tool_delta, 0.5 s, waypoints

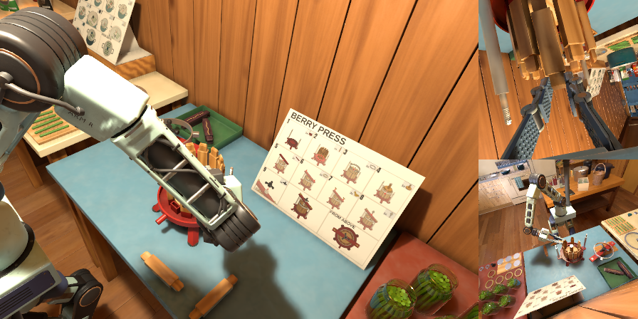R -51 543 559, -26 43 86, -96 0 -29, 22. Base. Camera 787, 5 66 75, 100 -7 0

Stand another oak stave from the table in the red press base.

R512502504500500500488
